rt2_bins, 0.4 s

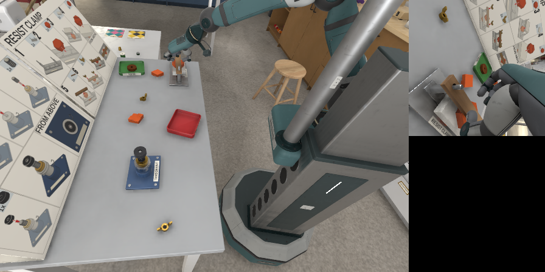R 279 613 82, 42 4 -91, -20 98 -4, 18, tips 17 23 107, 17 70 108, 6 43 74. Base. Camera -518 457 539, 66 -1 -75, 12 -99 11

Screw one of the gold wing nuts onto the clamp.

0 128 128 131 128 128 128 203 128 128 128 128 130 130 128 128 128 128 128 128
